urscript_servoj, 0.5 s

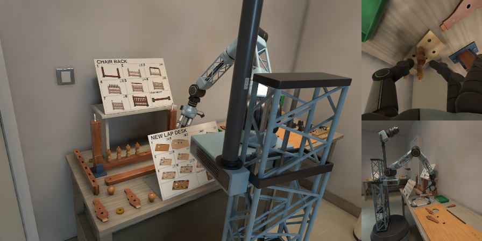R joints 32 53 36 105 -30 26 -126, 737 8 839, 12 24 -96, -80 59 5, 37, tips 0 -31 175, 30 125 157, 0 29 178, -30 124 157. Torso joints 533. Base. Camera -628 640 1469, 85 -38 -35, -39 -92 6
servoj([0.5638, 0.9204, 0.6308, 1.8398, -0.5272, 0.4619, -2.1940])
rq_move(193)
set_thumb([0.000, -0.031, 0.175])
set_index([0.030, 0.125, 0.157])
set_middle([0.000, 0.029, 0.178])
set_ring([-0.030, 0.124, 0.157])
set_torso([0.533])
set_base([0.000, 0.000, 0.0000])

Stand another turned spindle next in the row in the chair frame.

servoj([0.5528, 0.9383, 0.6148, 1.8363, -0.5385, 0.4428, -2.1893])
rq_move(198)
set_thumb([0.000, -0.029, 0.175])
set_index([0.030, 0.124, 0.157])
set_middle([0.000, 0.027, 0.178])
set_ring([-0.030, 0.124, 0.158])
